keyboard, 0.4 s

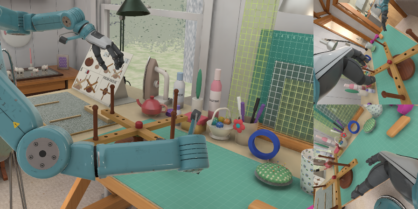R 70 402 790, -50 22 84, 72 64 26, 96, tips 15 -12 123, 21 106 124, 4 106 125. L -156 263 1190, 35 93 12, -82 24 51, 49, tips 15 -15 125, 24 -79 125, 6 -79 125. Base. Camera 573, 2 32 95, 100 -5 0

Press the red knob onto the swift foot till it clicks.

esc
